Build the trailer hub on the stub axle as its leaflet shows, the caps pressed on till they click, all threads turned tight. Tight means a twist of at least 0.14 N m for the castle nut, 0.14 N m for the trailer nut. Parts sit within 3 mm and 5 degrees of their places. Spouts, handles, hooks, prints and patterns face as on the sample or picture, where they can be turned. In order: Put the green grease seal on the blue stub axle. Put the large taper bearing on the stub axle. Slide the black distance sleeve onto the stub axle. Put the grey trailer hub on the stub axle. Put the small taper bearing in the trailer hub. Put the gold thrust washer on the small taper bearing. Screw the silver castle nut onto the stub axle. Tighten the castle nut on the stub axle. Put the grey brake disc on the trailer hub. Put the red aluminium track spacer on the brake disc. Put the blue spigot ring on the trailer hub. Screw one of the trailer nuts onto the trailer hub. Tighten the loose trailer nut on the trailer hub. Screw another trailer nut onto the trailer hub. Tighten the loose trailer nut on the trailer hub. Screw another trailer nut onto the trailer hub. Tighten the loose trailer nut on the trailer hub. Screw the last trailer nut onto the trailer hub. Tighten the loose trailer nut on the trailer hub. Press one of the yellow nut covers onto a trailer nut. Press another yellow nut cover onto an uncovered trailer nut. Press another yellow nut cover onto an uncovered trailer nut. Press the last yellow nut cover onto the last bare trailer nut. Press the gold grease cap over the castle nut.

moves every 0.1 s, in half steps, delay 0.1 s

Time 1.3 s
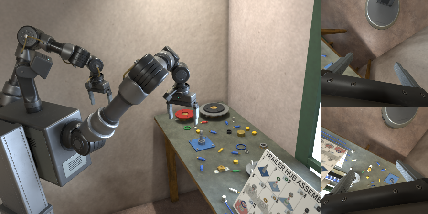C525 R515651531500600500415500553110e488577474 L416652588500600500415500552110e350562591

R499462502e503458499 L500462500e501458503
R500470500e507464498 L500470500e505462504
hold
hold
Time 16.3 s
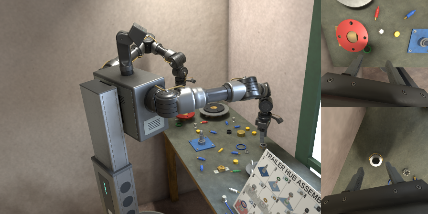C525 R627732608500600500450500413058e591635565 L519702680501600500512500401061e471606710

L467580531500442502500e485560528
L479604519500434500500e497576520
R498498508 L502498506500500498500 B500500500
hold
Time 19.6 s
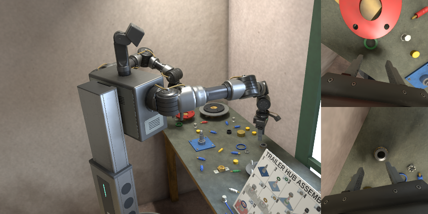C525 R626732614500600500453500412058e591635570 L511726678500600499572500431061e466628708

R517498454500508500500 L538500487500508500500 B495500523
R518500452500508500500 L540500488500510500500 B495500522
R519500449500508500500 L537500484500510500500 B495500519
R518500449500508500500 L538500483500508498500 B495500518
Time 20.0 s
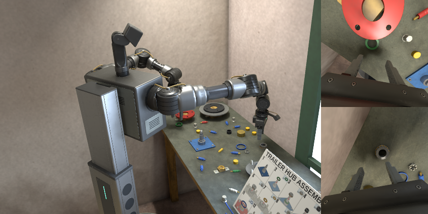C525 R626732615500600501454500411058e593635570 L511726679500600499572500431061e462627703

R514500452500508500500 L534500483500508498500 B496500515
R514500458500508500500 L530500486500508500500 B497500513
R511500463500508500500 L525500490500506500500 B497500509
R510500469500506500500 L521500491500504500500 B498500506
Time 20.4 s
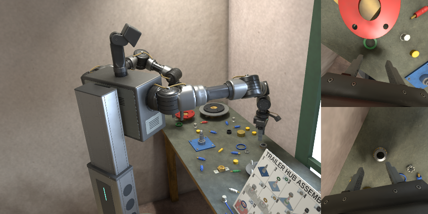C525 R626732613500600501453501412058e594634568 L512726678500600499572500430061e461628697

R507500473500504500500 L517498490500504500500
R504498478 L513498491
R503500482500502500500 L510500492500502500500
R503500488500502500500 L507500496500502500500
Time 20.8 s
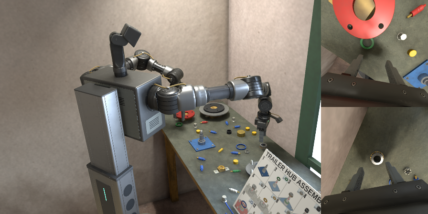C525 R627732609500600501451501413058e595634564 L514726676500600499571500429061e462628694

R502500492
L500500500
hold
R497498503 L498500501
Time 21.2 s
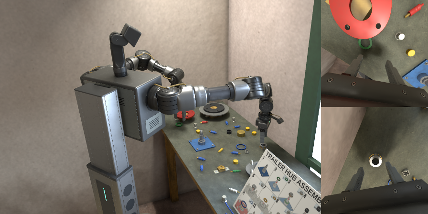C525 R628732607500600501450501413058e595634562 L515726676500600499570500428061e463628694

hold
hold
R500500500 L500500500
R500504498 L499504506500498500500
R501514496 L497516518500492500500
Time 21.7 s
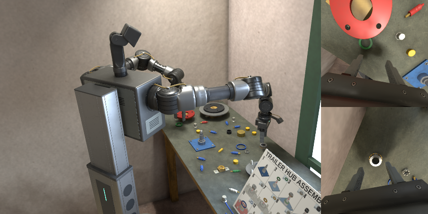C525 R627732608500600501450501413058e595634563 L515726676500600499570500428061e463628694

R502522492 L494530530500484500500
R500526492498500500500 L494538538500480500500
R501526494 L494540540502478500500
R500528498 L494540538502478500500
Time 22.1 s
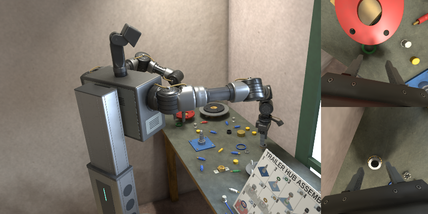C525 R628736606500600500450500413058e595636563 L514731681500600499576500435061e462633695

R499530498 L494542530500482498500
R500526498 L497538518500490498500
R500518500 L500532506
R500510500 L500524500
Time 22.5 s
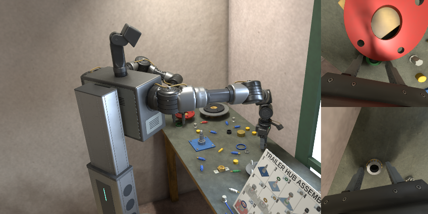C525 R628741606500600500450500413058e595640564 L513740688500600500584500445061e461639696

L500516500
hold
hold
L498502500
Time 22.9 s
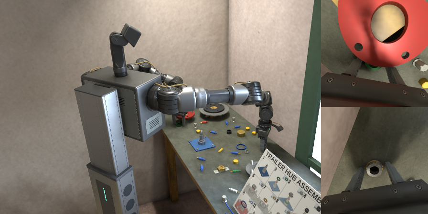C525 R628743606500600500450500413058e595641564 L513743688500600500584500445061e461642695

L498504500
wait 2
L498502500
R500500502500500500478 L499498498500500500478
hold
R498498500
hold
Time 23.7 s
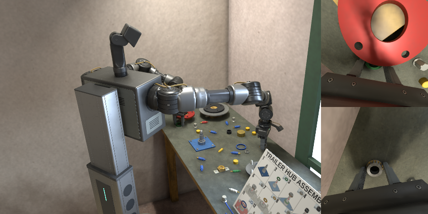C525 R628743606500600500450500413043e595641565 L513743687500600500584500445046e461642695

hold
hold
R500498502500500500493
hold
R500500500500500500504
